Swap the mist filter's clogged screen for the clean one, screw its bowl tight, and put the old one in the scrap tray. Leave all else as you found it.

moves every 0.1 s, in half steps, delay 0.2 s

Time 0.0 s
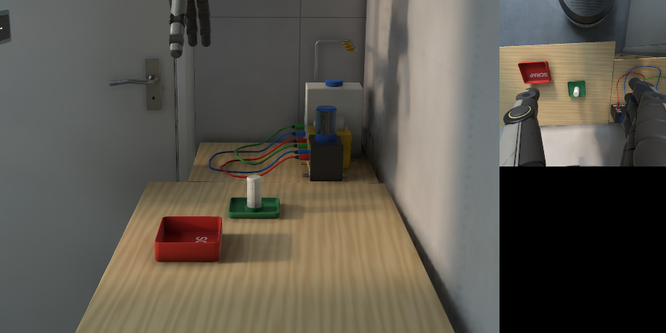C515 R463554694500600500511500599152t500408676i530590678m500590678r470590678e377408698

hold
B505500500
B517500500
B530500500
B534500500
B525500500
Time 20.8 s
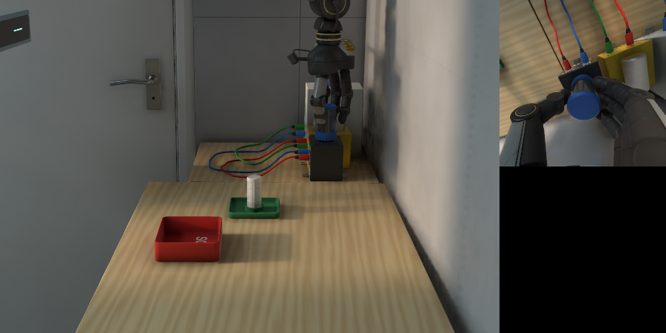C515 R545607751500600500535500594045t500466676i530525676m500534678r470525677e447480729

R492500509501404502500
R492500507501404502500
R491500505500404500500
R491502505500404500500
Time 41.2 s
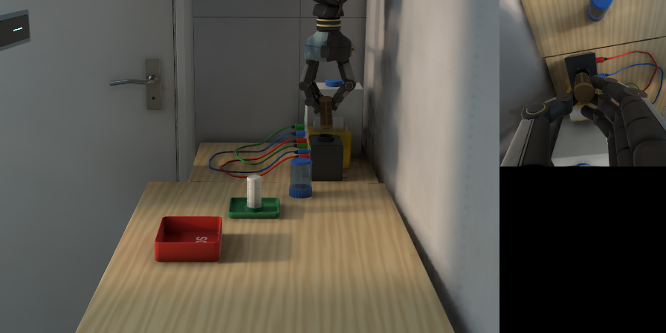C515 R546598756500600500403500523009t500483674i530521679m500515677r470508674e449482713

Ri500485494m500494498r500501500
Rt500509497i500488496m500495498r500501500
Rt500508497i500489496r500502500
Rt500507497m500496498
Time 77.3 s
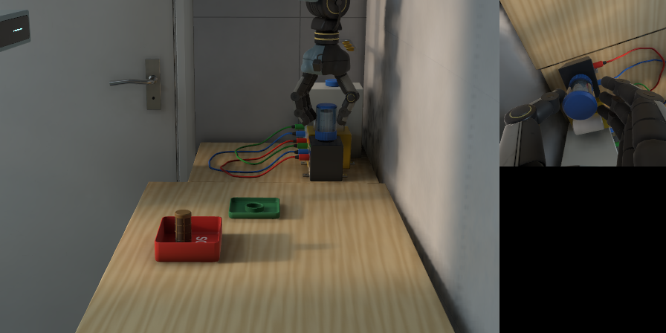C515 R544607752500600500404500528061t500457676i530540678m500541678r470540678e449484713

R499500498502452499500
R500498500502476499500
R498500501500492500500
hold
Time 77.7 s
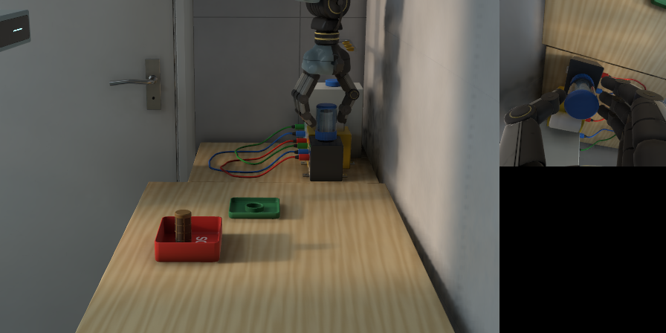C515 R544607752500600500403500477061t500457676i530540678m500541678r470540678e450487708

hold
R500500500500502500500t500502500i500498500m500498500r500498500
R500500500500504500500t500506500i500495500m500495500r500495500
R500500500500506500500t500509500i500491500m500491500r500491500
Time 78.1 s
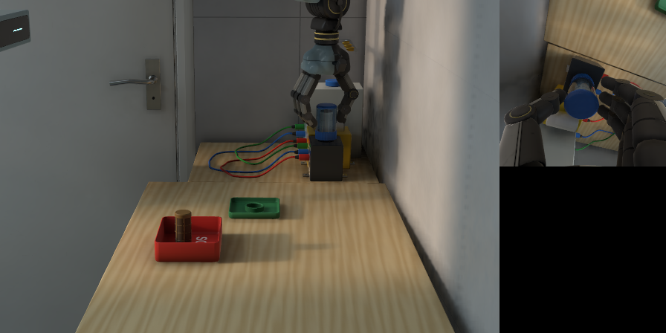C515 R544607753500600500404500474061t500457676i530540678m500541678r470540678e450487707

R500498500500506500500t500511500i500489500m500489500r500489500
R500498500500506500500t500508500i500494500m500493500r500494500
R499500498500508500500t500503499i500501500m500501500r500502500
R497500499500518500500t500506497i500502499m500499498r500502499
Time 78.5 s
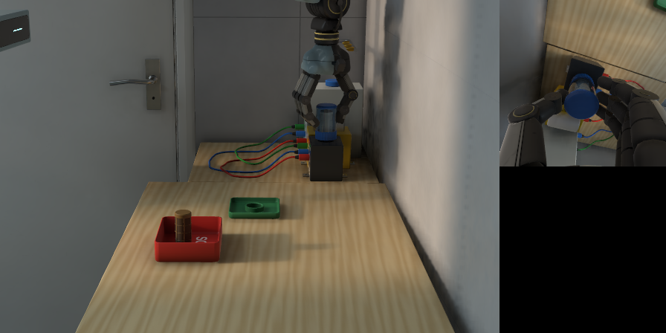C515 R544607753500600500403500477047t500463676i530532678m500533678r470532678e450487708

R497500499500534500500t500511496i500499499m500497498r500499499
R499500498500560500500
R499498496500582500500t500513497i500496499m500495499r500496499
R497498497501592502500
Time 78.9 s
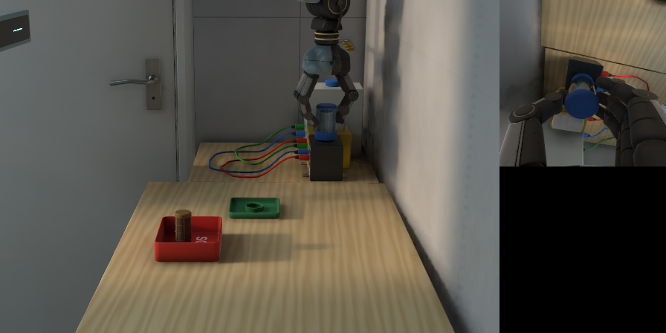C515 R544607753500600500401500490046t500464676i530531678m500533677r470532677e450487709

R495498497501594502500
R493498498500594500500
R491498499500594500500
R492498501501594502500
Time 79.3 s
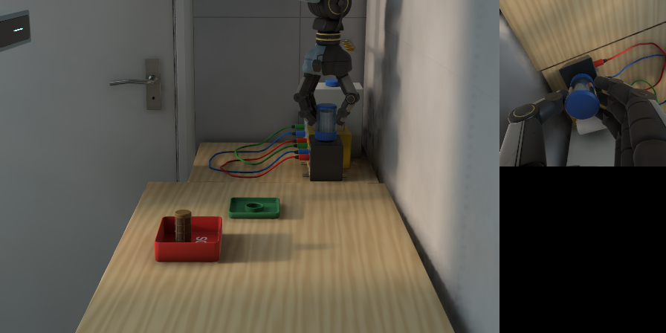C515 R545607753500600500412500548045t500464676i530528677m500532677r470528677e449485713

R492498501501596502500
R492498503499596503500
R492498503499598503500
R495498504500598500500
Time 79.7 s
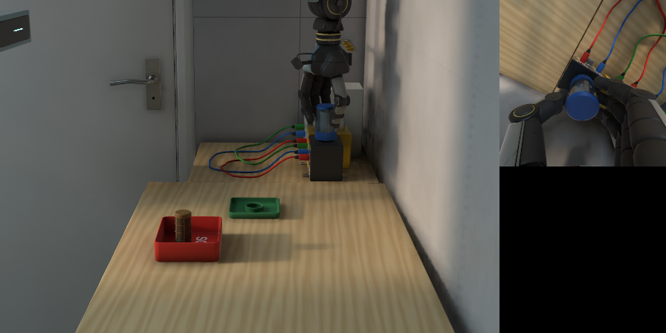C515 R545607752500600500461500592046t500464676i530528677m500533677r470528677e449482718

R496498506500598500500
R496498506500598500500m500494499
R496498506501598502500t500511497m500493499
R496498508501598502500
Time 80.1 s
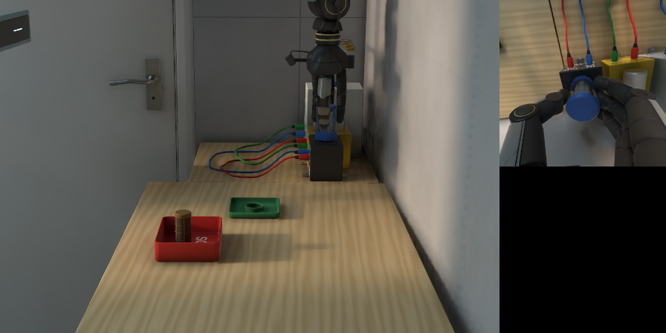C515 R545607751500600500529500596046t500465676i530528677m500534678r470528677e448481723

R498498507500598500500t500512497i500498500m500491499r500498500
R498498507500596500500
R498498507500596500500
R498498507501598502500m500490498
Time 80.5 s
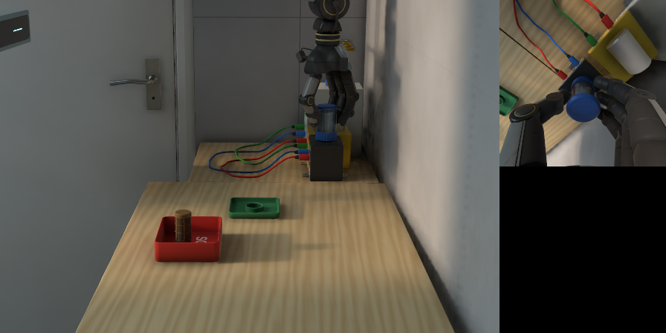C515 R545607751500600500583500555045t500466676i530527677m500534678r470528677e447480729

R498498507501598502500t500510497
R499498504501598502500t500511498i500499500m500488498r500499500
R499498504500598500500
R499500504500598500500
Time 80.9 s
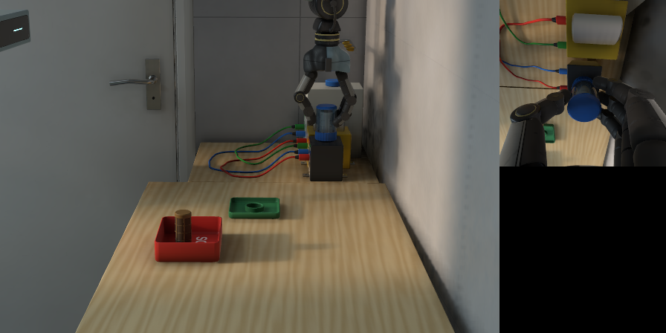C515 R544607752500600500599500490045t500467675i530526677m500536678r470526677e445480735

R499500504501598502500
R499500503501598502500i500499500m500485497r500499500
R499500503501598502500
R498500501501598502500
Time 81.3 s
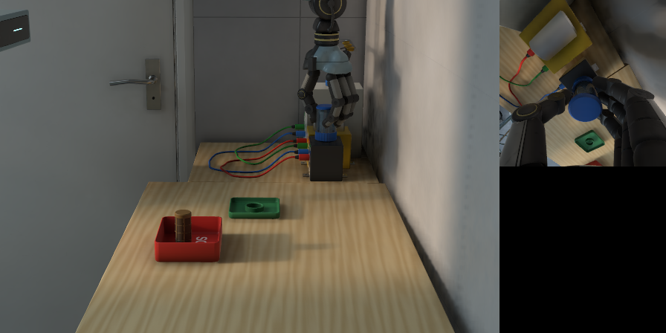C515 R544607752500600500570500429045t500469676i530525677m500537679r470525676e444480742

R498500501501596502500
R498500501501596502500
R496500499500596500500
R494500500500596500500
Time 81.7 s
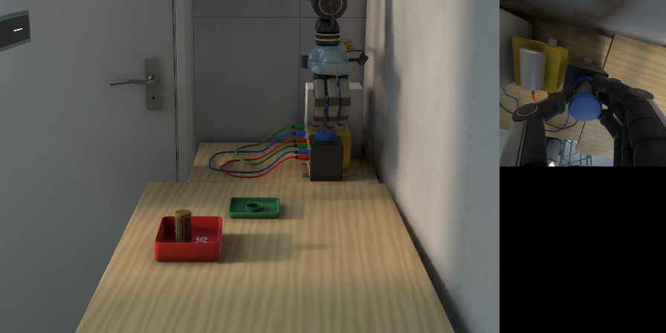C515 R545607752500600500508500400045t500468676i530524676m500537679r470524676e443482747

R494500500501594502500
R494500502503594501500
R494500502503594501500
R492500503500594500500
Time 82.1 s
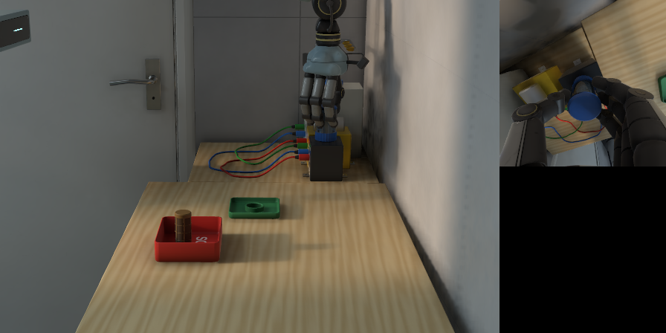C515 R545607752500600499444500417045t500467676i530524676m500535679r470524676e442484752

R492502503501594502500e489528548
R493500504501584502500e485534556
R496500506500562500500t500513496m500490497e492526539
R495500504500540500500
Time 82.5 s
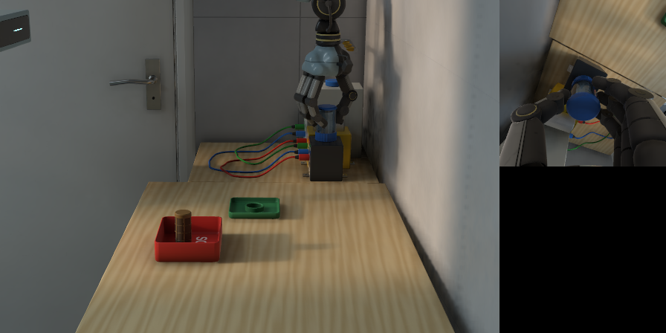C515 R545607751500600500405500469045t500466677i530524676m500534678r470524676e441487758

hold
hold
hold
R496500506501498502500t500507498m500494499
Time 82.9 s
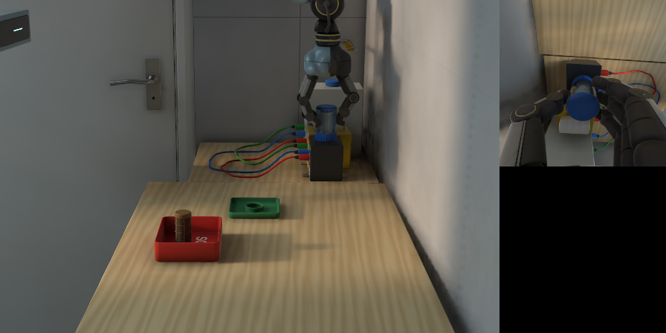C515 R545607751500600500400500501045t500465676i530524676m500533678r470524676e439491763

R496500506501496502500t500501500m500499500
R496500506500494500500t500499500i500501500m500501500r500501500
R496500506500494500500
R497500503500494500500i500502500m500501500r500502500
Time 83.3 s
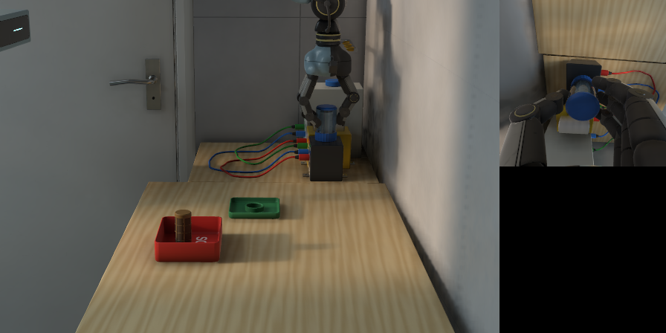C515 R545607751500600500400500499047t500464676i530524676m500534678r470524676e439491763

R498500501500492500500t500500499i500502500m500502500r500502500
R497500499500480500500t500497500i500505500m500505500r500505500
R498500501500464500500t500493500i500512501m500508500r500512501
R500500500500442500500t500492499i500513501m500506500r500512501
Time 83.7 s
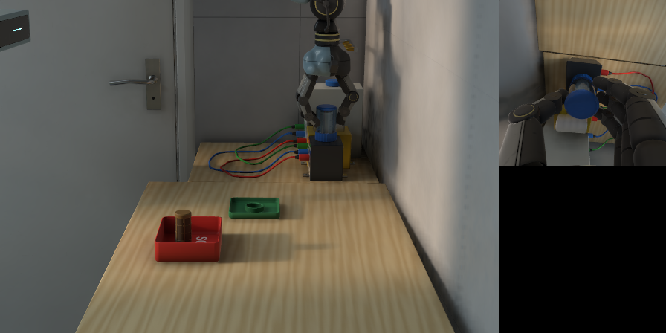C515 R544607752500600500400500494050t500462676i530526677m500535678r470526676e439490763

R499500498500422500500t500495499m500503500r500509501
R500498500500410500500t500500499m500499500r500505501e509476463
R500498500500406500500t500502500m500499500
R502498499502406499500
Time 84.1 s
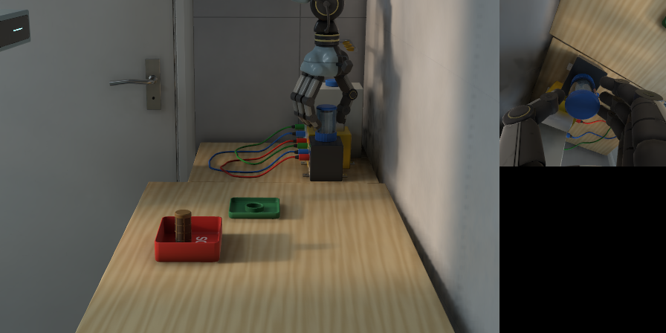C515 R544607752500600500413500451063t500455676i530539677m500541678r470538678e440489761

R500498500502408499500
R498500501500408500500i500501501
R499500498500408500500
R500500500500406500500
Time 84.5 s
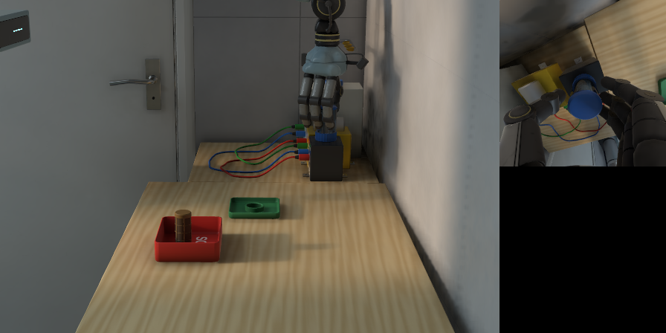C515 R544607752500600500463500407061t500457676i530540678m500541678r470540678e442485754

R500498500500404500500
R500498500500404500500
R499498498502404499500
R499500498502404499500
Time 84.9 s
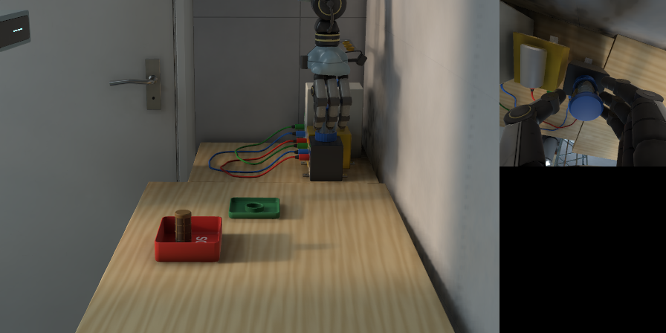C515 R544607752500600499530500404061t500457676i530541678m500541678r470540678e443483748

R500500500500404500500
R500500500500404500500
R500500500500404500500
R499500498502404499500
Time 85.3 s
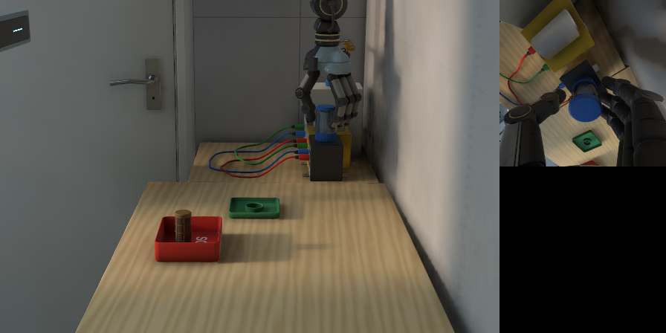C515 R544607752500600500584500445061t500457676i530541678m500541678r470540678e444481743

R498498501502404499500
R500498500500404500500
R500500500499404498500
R499500498500404500500
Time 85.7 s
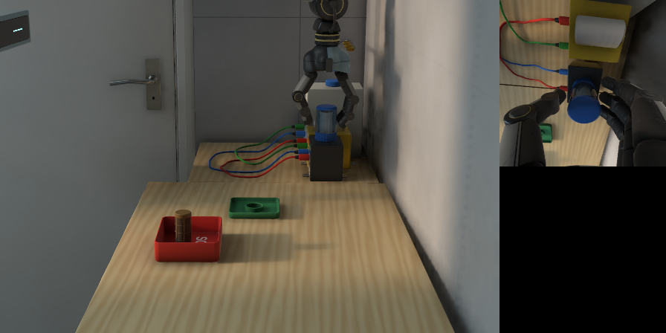C515 R544607752500600500599500511061t500457676i530541678m500541678r470540678e445480736

R499500498500404500500
R500500500500404500500e505502477
R500500500500404500500
R500498500500404500500
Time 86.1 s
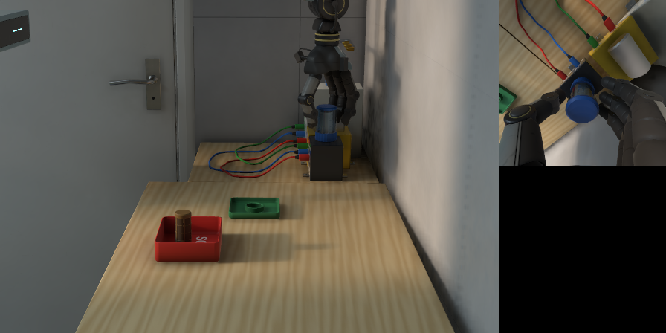C515 R544607752500600500569500572061t500457676i530541678m500541678r470540678e446480730

R499500498500406500500
R499500498500406500500
R498500501500404500500
R500500500500404500500
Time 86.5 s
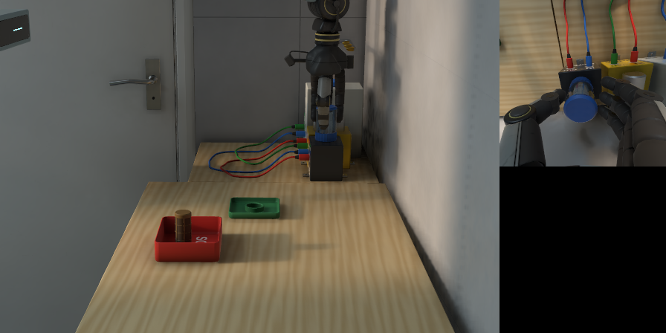C515 R544607752500600500508500600061t500457676i530541678m500541678r470540678e447481725

R500500500502404499500
R500500500502404499500
R498500501500404500500
R500500500500406500500
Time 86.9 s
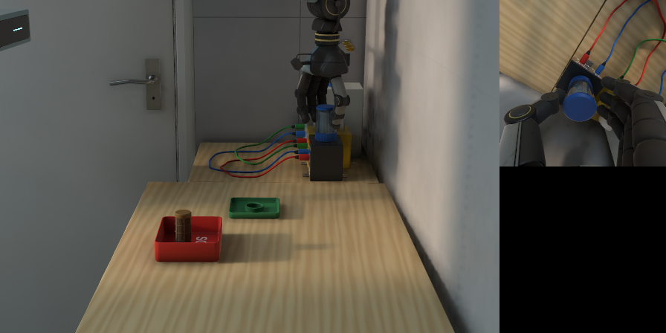C515 R544607752500600500443500582061t500457676i530541678m500541678r470540678e448482719

R500500500500408500500
R499500498500408500500
R498500501500408500500e502516468
R499500503502420499500e504520463
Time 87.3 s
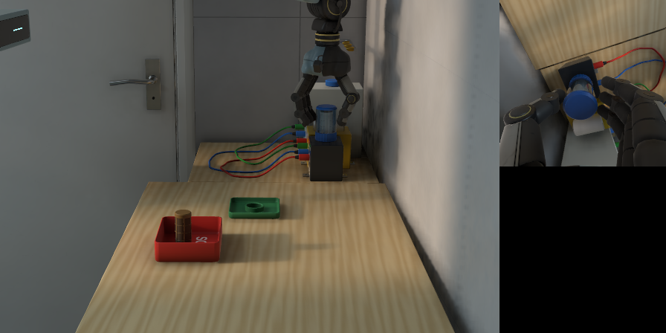C515 R544607752499600500404500528061t500457676i530541678m500541678r470540678e449485714

R499502498502440499500
R501498497500464500500
R500500500500484500500
hold
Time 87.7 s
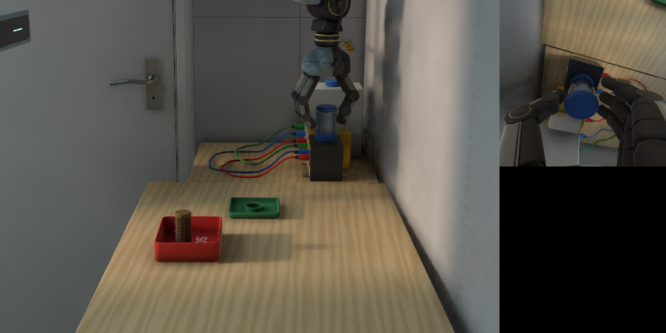C515 R544607752500600500403500477061t500457676i530541678m500541678r470540678e450488708

hold
hold
R498500501500504500500t500503500i500496500m500496500r500496500
R498500501500506500500t500507500i500492500m500493500r500493500
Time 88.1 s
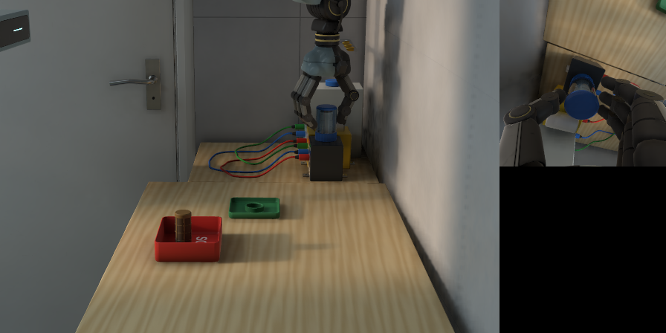C515 R544608752500600500404500473061t500457676i530541678m500541678r470540678e450488708

R500500500500506500500t500510500i500490500m500490500r500490500
R500498500500506500500t500512500i500489500m500489500r500489500
R500500500500506500500t500499500i500489500m500488500r500489500
R497500499500508500500t500507498i500498499m500497499r500499499
